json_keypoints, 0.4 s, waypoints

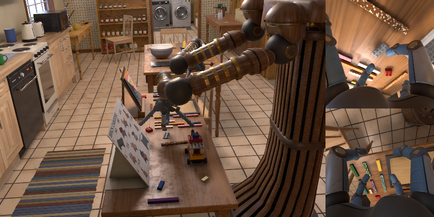R 373 -618 878, 0 1 -100, 78 62 0, 109, tips 0 -64 179, 63 0 179, 0 65 179, -65 0 179. L 576 -60 817, 0 0 -100, 12 99 0, 50, tips 0 35 165, 146 0 157, 0 -35 165, -144 0 159. Base. Camera 510 1501 1598, 5 -92 -39, -100 -3 -4
{"right": {"points": [373.2, -618.3, 997.6, 322.5, -657.7, 877.6, 423.0, -577.5, 877.7], "thumb": [0.0, -63.6, 178.6], "index": [63.4, 0.0, 179.0], "middle": [0.1, 64.6, 179.3], "ring": [-64.6, 0.2, 178.8]}, "left": {"points": [575.5, -60.5, 936.8, 580.2, -25.1, 817.0, 571.5, -94.8, 816.6], "thumb": [0.0, 35.0, 164.9], "index": [146.0, 0.0, 157.5], "middle": [-0.1, -34.9, 164.7], "ring": [-144.4, 0.2, 159.1]}, "base": [0.0, 0.0, 0.000]}

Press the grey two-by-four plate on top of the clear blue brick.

{"right": {"points": [372.8, -616.0, 997.4, 322.1, -655.4, 877.4, 422.5, -575.2, 877.5], "thumb": [0.0, -63.3, 178.4], "index": [63.3, 0.0, 178.7], "middle": [-0.3, 65.0, 179.3], "ring": [-64.5, 0.5, 178.7]}, "left": {"points": [575.3, -59.5, 935.1, 580.1, -23.8, 815.3, 571.3, -94.1, 814.9], "thumb": [0.0, 35.6, 165.5], "index": [146.1, 0.0, 157.3], "middle": [-0.3, -34.8, 165.0], "ring": [-146.3, 0.2, 157.7]}}
